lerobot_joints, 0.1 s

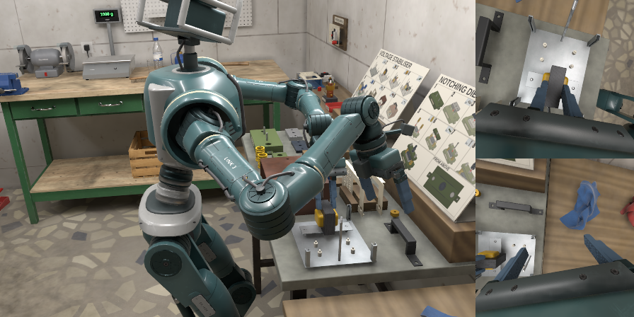R joints 60 69 -43 118 -109 101 19, 445 -353 1052, 32 -10 -94, 32 -92 21, 110. L joints 81 3 -91 96 -101 66 5, 361 -159 944, 1 -40 -92, -100 -2 0, 28. Torso joints 414. Base. Camera 86 -1201 1524, 4 92 -38, 100 -6 -4
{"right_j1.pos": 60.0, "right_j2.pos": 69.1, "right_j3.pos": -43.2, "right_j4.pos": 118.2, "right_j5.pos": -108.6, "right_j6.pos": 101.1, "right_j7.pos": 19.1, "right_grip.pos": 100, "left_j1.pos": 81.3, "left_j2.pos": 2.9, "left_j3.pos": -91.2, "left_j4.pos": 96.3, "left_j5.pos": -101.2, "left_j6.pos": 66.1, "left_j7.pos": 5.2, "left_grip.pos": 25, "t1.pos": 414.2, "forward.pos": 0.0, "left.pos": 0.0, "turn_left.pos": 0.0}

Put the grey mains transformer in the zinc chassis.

{"right_j1.pos": 60.0, "right_j2.pos": 69.1, "right_j3.pos": -43.2, "right_j4.pos": 118.3, "right_j5.pos": -108.5, "right_j6.pos": 101.1, "right_j7.pos": 19.2, "right_grip.pos": 100, "left_j1.pos": 80.9, "left_j2.pos": 3.0, "left_j3.pos": -91.4, "left_j4.pos": 96.5, "left_j5.pos": -101.6, "left_j6.pos": 65.6, "left_j7.pos": 5.3, "left_grip.pos": 17, "t1.pos": 414.6, "forward.pos": 0.1, "left.pos": 0.1, "turn_left.pos": 0.0}
